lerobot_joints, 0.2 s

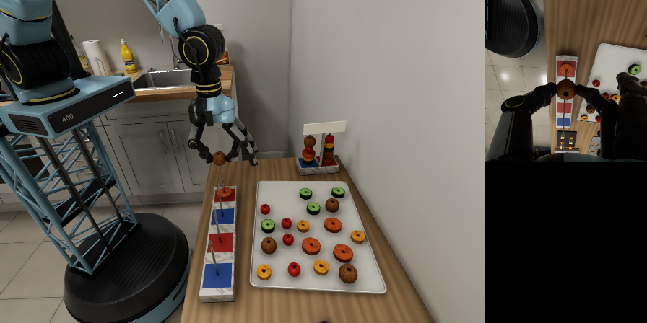R joints 7 31 8 118 -8 32 -13, 629 2 177, 0 0 -100, 94 35 0, 31, tips 0 -28 176, 30 99 175, 0 26 178, -30 95 176. Torso joints 580. Camera 922 -511 546, -33 76 -56, 93 35 -7
{"j1.pos": 6.7, "j2.pos": 31.3, "j3.pos": 8.5, "j4.pos": 117.7, "j5.pos": -8.4, "j6.pos": 31.8, "j7.pos": -12.9, "grip.pos": 20, "thumb_x.pos": 0.0, "thumb_y.pos": -27.9, "thumb_z.pos": 175.9, "index_x.pos": 30.3, "index_y.pos": 99.1, "index_z.pos": 175.1, "middle_x.pos": 0.0, "middle_y.pos": 26.4, "middle_z.pos": 177.8, "ring_x.pos": -30.3, "ring_y.pos": 95.0, "ring_z.pos": 176.3, "t1.pos": 579.6}

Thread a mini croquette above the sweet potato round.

{"j1.pos": 6.1, "j2.pos": 34.1, "j3.pos": 7.7, "j4.pos": 117.9, "j5.pos": -9.1, "j6.pos": 28.9, "j7.pos": -12.3, "grip.pos": 11, "thumb_x.pos": 0.0, "thumb_y.pos": -20.0, "thumb_z.pos": 173.9, "index_x.pos": 30.3, "index_y.pos": 98.9, "index_z.pos": 175.2, "middle_x.pos": 0.0, "middle_y.pos": 14.6, "middle_z.pos": 174.9, "ring_x.pos": -30.3, "ring_y.pos": 94.9, "ring_z.pos": 176.3, "t1.pos": 579.5}
